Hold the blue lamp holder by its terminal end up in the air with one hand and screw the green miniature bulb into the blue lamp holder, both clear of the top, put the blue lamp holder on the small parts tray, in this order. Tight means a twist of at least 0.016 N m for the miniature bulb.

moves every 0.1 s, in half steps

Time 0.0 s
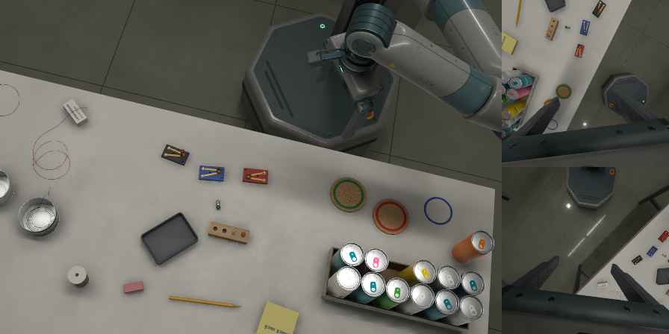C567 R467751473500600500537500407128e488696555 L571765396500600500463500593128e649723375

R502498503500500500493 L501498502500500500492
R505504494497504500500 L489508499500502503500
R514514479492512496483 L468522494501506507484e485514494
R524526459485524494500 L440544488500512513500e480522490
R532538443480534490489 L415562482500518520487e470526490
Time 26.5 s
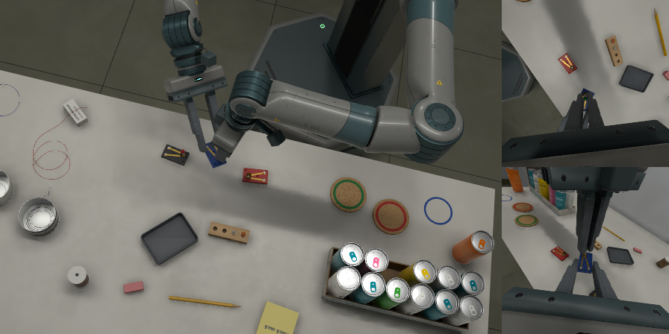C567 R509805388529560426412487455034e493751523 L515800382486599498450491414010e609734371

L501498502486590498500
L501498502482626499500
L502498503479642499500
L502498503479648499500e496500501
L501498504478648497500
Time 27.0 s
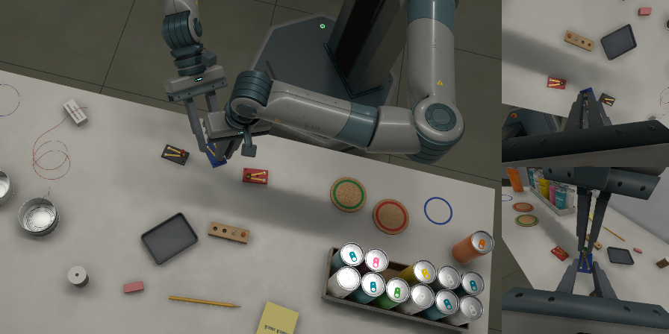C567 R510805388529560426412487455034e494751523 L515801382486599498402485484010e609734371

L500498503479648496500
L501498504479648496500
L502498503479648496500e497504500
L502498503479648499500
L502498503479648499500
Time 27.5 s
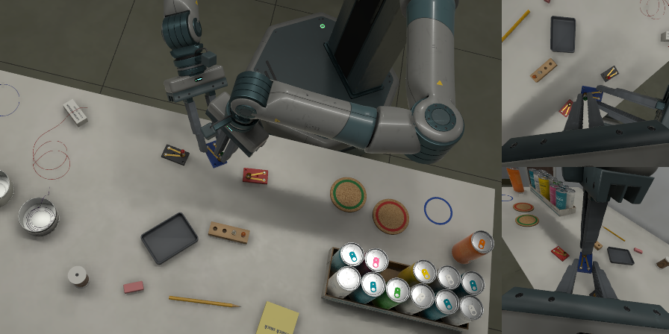C567 R510805388529560426412487455034e494751523 L515801382486599498429491570010e609735371

L502498503478648497500e496500501
L502498503479648496500
L502498503479650496500
L501498502479650496500e496500501
L502498503478650497500
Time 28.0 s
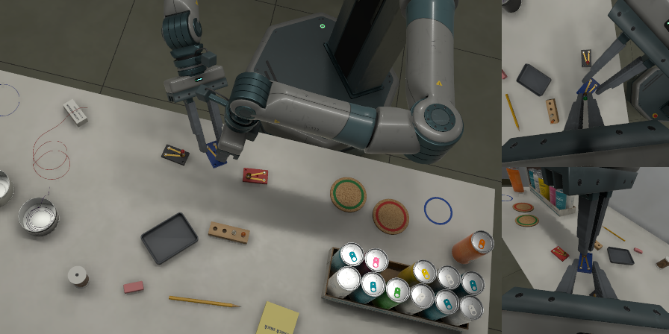C567 R510805388529560426412487455034e494751523 L515801382486599499534506594010e609735371

L502498503478648497500
L502498503478648497500
L501498502478648497500e496498501
L503498500478648497500
L503498500478648497500
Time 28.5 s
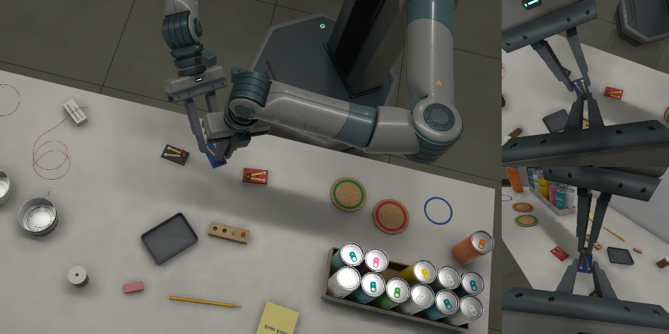C567 R510805388529560426412487455034e494751523 L515801383486599498595514527010e608735371

L503498500478648497500
L501498502479648496500e497504500
L501498502479648496500
L501498502478648497500
L501498502479648499500e496498501
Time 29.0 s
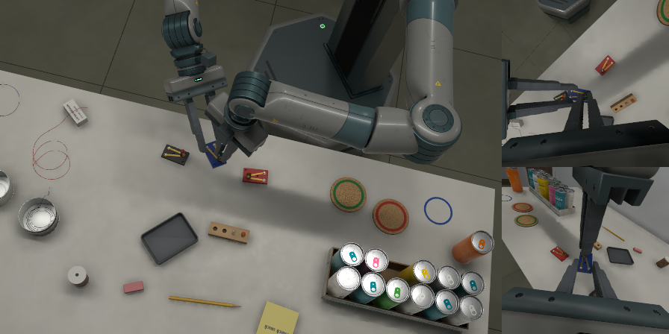C567 R509805388529560426412487455034e494751523 L515801383487599498564507424010e608735371

L501498502479648499500
L501498502480642498500
L501498502484604499500
hold
hold
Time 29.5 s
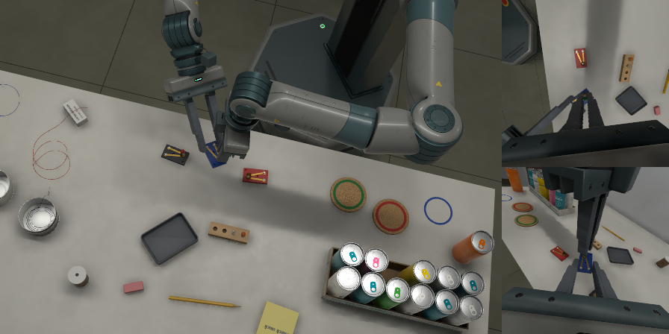C567 R509805388529560426412487455034e494751523 L515801382486599498494497400010e609735371

hold
hold
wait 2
L500496503499500498507
hold
hold
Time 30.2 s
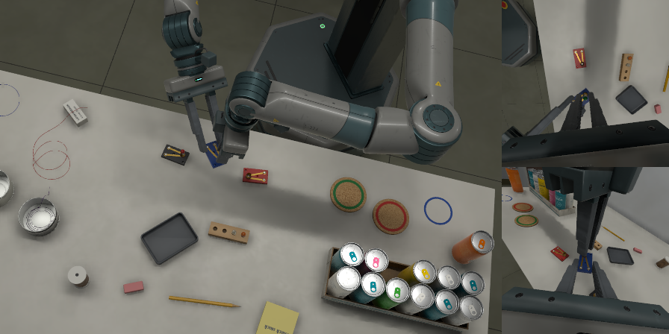C567 R510805388529560426412487455034e494751523 L515801382486599498493497400017e608735371

L502498503500500500500
L502498503501492502500
L502498503507454502500
L502498503512410503500e496498501
L501498502517374502500
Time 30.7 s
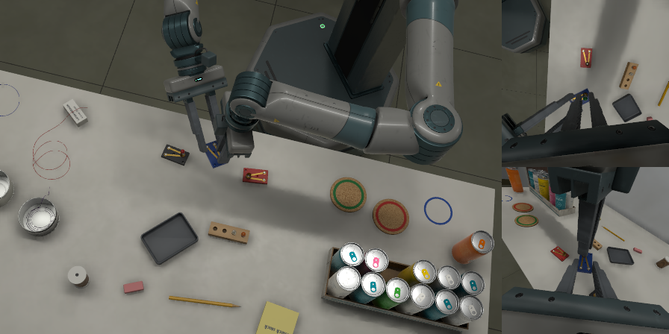C567 R510805388529560426412487455034e494751523 L515801382486599498521501402017e609736371

L500498503520358502500
L500498503521354501500e496498501
L501498504522352503500
L502496503522352503500
L502496503520352502500
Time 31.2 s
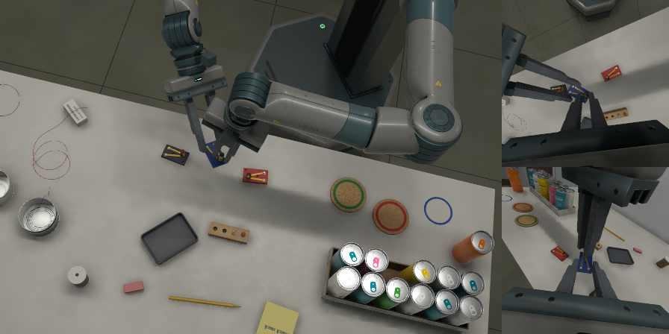C567 R510805388529560426412487455034e494751523 L515801382486599499594513468017e608735371

L502496503520352502500e496498501
L501498502520352502500
L500498503522352503500
L501498502522352503500e496498501
L501498502522352503500
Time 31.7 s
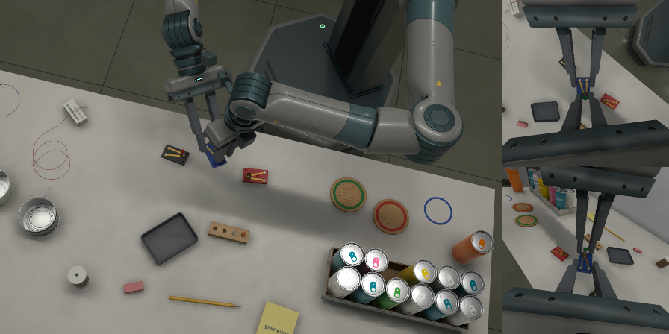C567 R510805388529560426412487455034e494751523 L515801382486599499575511565017e609735371

L501496502521352501500
L501496504521350501500
L501496504521350501500e496498501
L501498504520352502500
L501498502520352502500
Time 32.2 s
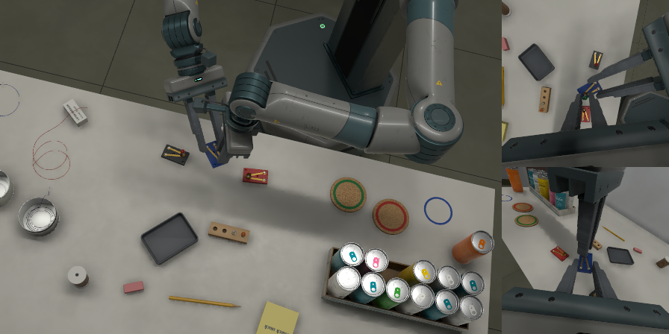C567 R510805388529560426412487455034e494751523 L515801383486599498481499598017e609735371

L501496502521352504500
L501496502522352503500e496496501
L501498502522352503500
L501498502522352503500
L500498503520352502500
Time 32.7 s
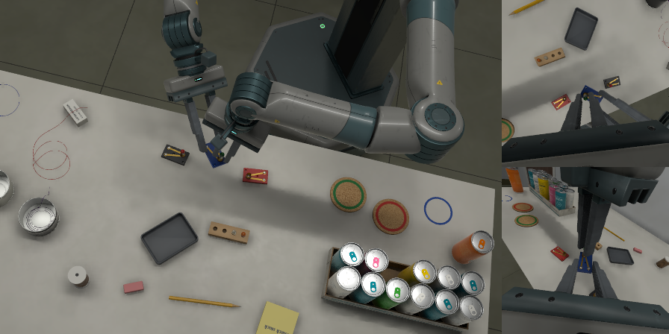C567 R510805388529560426412487455034e494751523 L515801382486599498407487533017e609734371

L502498503520352502500e496498501
L502496503520352502500
L502496503521350504500
L502496503522350503500
L501498502521358504500e496498501
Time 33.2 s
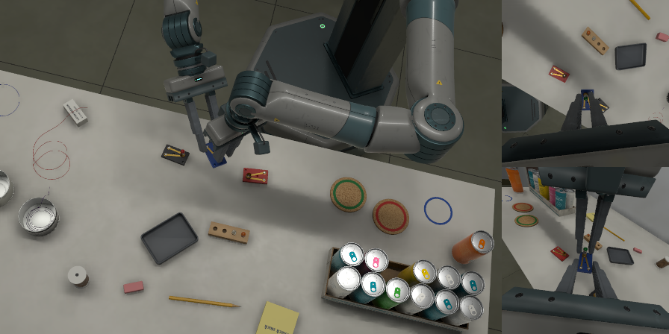C567 R510805388529560426412487455034e494751523 L515801382486599498425488435017e609734371

L501498502515398503500
L500496503508442501500
L501498504503478500500
L501496502500494500497
L501498502
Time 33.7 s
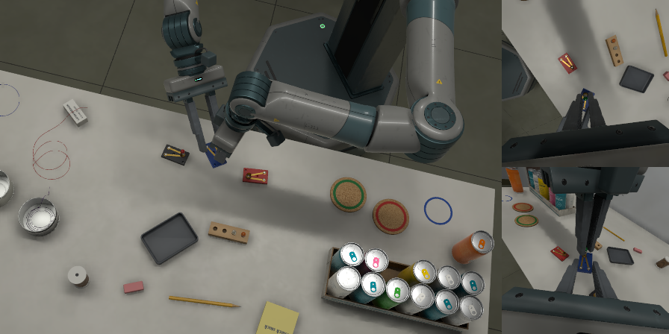C567 R510805388529560426412487455034e494751523 L515801382486599498452491413014e609734371

L501498502500500500497
hold
L501496504500500500497
hold
L502496503497508500500
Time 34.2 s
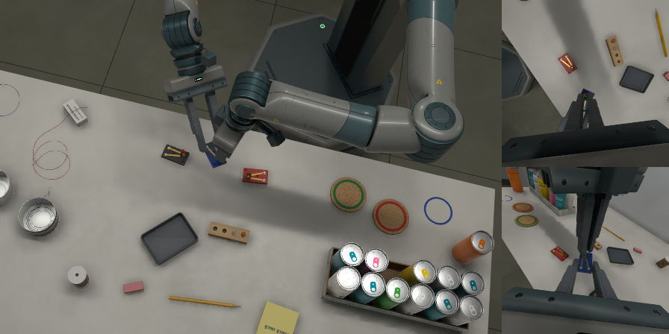C567 R510805388529560426412487455034e494751523 L515801382486599498452491413010e609734371

L501496502493546501500
L501498502486592498500
L500498503483626498500
L502498503480642498500e496500501
L501498504480646498500
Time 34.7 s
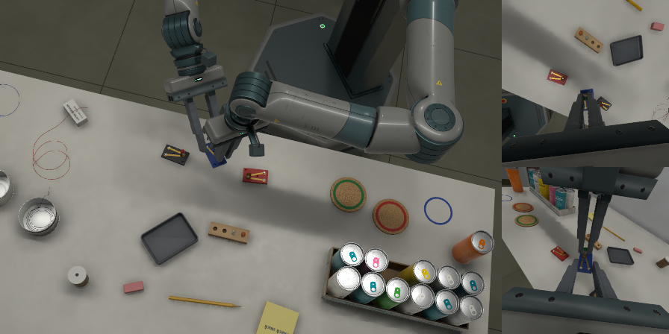C567 R510805388529560426412487455034e494751523 L515801382486599498408486464010e609735371

L501496504478648497500
L501498504478648497500
L502498503478648497500e497504500
L502498503479648496500
L502498503479650496500
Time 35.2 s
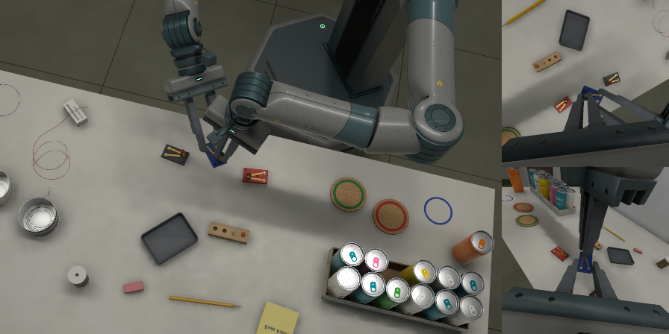C567 R510805388529560426412487455034e494751523 L515801382485599498422490562010e609735371

L502498503479650496500e496498501
L502498503478650497500
L501498502479648499500
L502496503478648497500
L502496503478648497500e491498502
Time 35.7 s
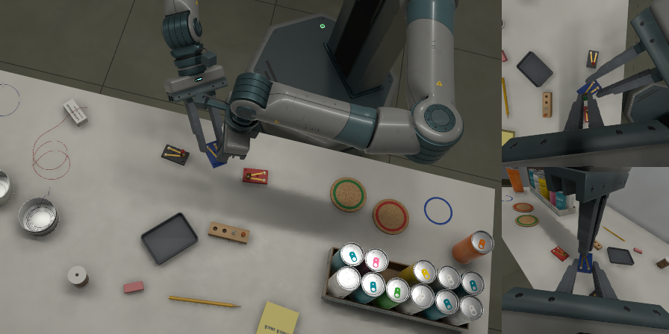C567 R510805388529560426412487455034e494751523 L515801382486599499514503599010e609735371

L502498503478648497500
L502498503478648497500
L501498502478648497500
L501498502478648497500e493502501
L501498502478648497500
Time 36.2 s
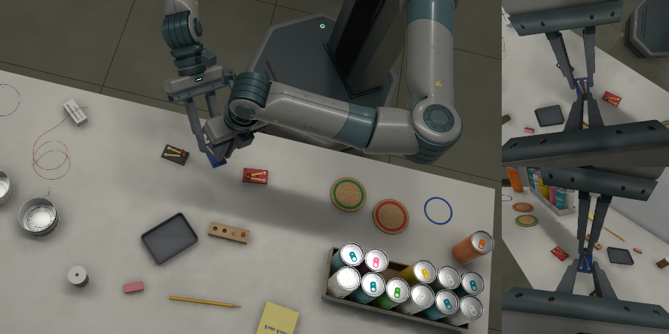C567 R510805388529560426412487455034e494751523 L515801383486599498592513537010e608735371

L501498502479648496500
L502498503479648496500e496500501
L501498502478648497500
L501496502479648499500
L501496502479650499500e500500500
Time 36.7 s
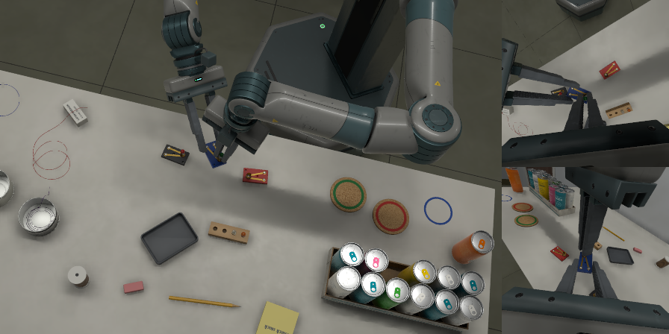C567 R509805388529560426412487455034e494751523 L515801383487599498578509439010e608735371

L501496502479650499500
L501498502478648497500
L501498502480640498500
L501498502486602498500
L502496503492558499500
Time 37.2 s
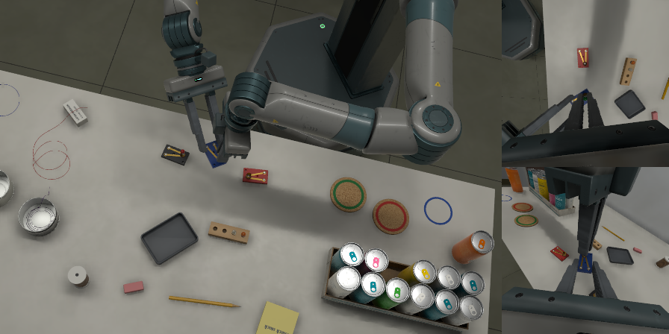C567 R509805388529560426412487455034e494751523 L515802382486599498499498400010e608736371

L502496503
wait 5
L500496503
hold
hold
L501496502500500500507
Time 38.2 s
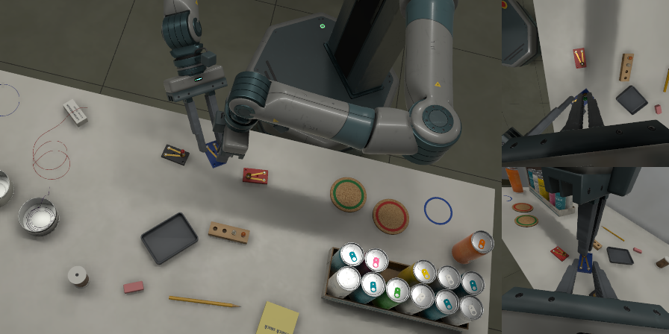C567 R509805388529560426412487455034e494751523 L515801382486599498493497400010e608736371

hold
L501496502
hold
L501498502503476500500e496496501
L501498504510432503500
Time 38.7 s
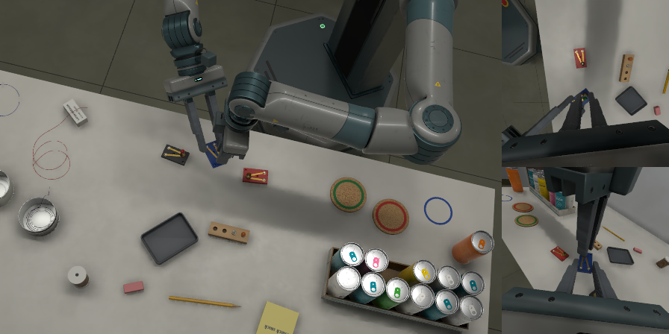C567 R510805388529560426412487455034e494751523 L515801382486599498499498400017e608736371

L501498504517390502500
L502496503520364502500e496498501
L501496502521356501500
L501496502520352502500
L500498503520352502500e496498501
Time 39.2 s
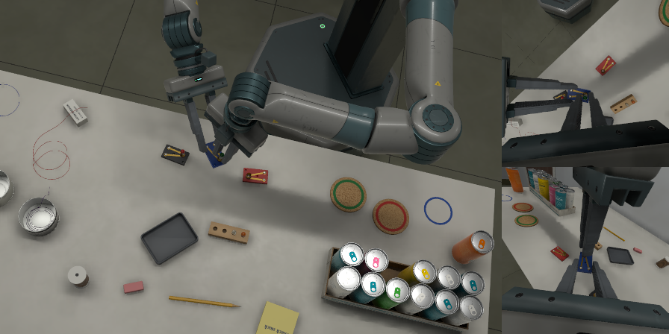C567 R510805388529560426412487455034e494751523 L515801382487599498580510440017e608735371

L502498503520352502500
L501498502521352504500
L502498503521352504500e496500501
L501498502522350503500
L501496504521352501500
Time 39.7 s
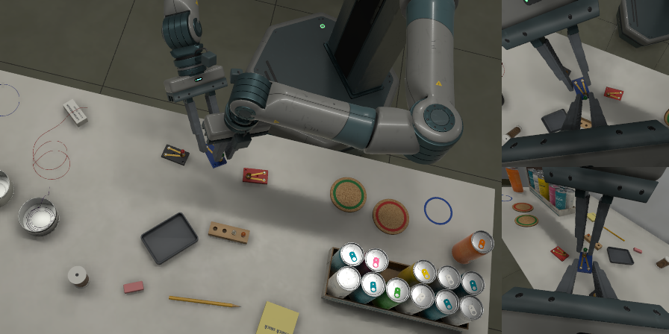C567 R510805388529560426412487455034e494751523 L515801382486599499591513539017e609735371

L500496503521352501500e496498501
L501498504521352501500
L501498502521352504500
L501496502521352504500e500500500
L501496502521352504500
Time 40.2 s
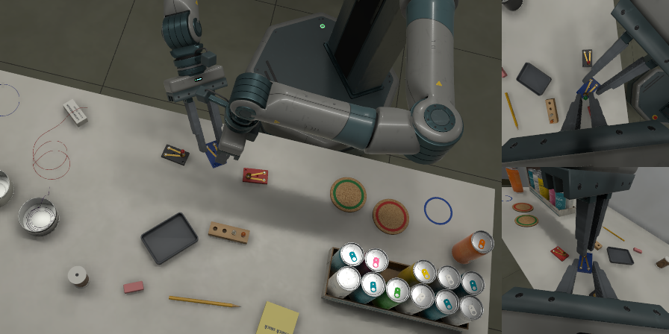C567 R510805388529560426412487455034e494751523 L515801382485599498512503599017e609735371

L501496502521350501500
L501498504521350501500e496496501
L500498503522352503500
L500498503522352503500
L501496502521352504500
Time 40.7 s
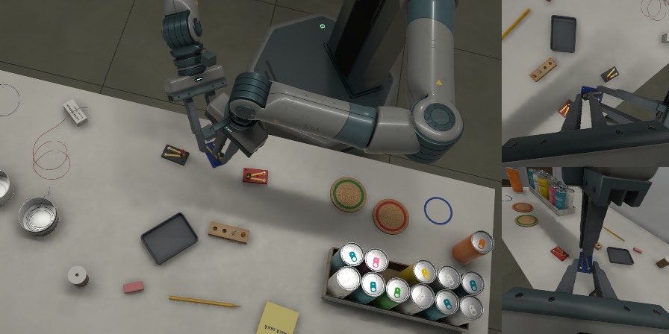C567 R510805388529560426412487455034e494751523 L514801382486599498421490561017e609735371

L502498503522352503500e496498501
L502496503520352502500
L502496503522352503500
L501496502521352501500
L501498502522352503500e496500501
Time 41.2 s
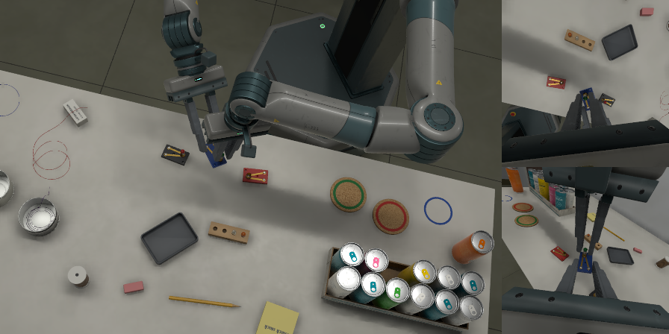C567 R510805388529560426412487455034e494751523 L515801382486599498409486462017e609735371

L501498502521352504500
L501498504517376502500
L502498503511420501500
hold
hold
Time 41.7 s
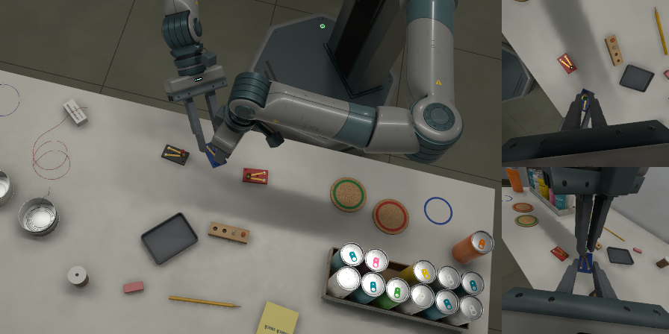C567 R510805388529560426412487455034e494751523 L515801382486599498451492413017e608734371

L501496502500496500497
hold
L501496504500500500497
hold
L500498503498500501497
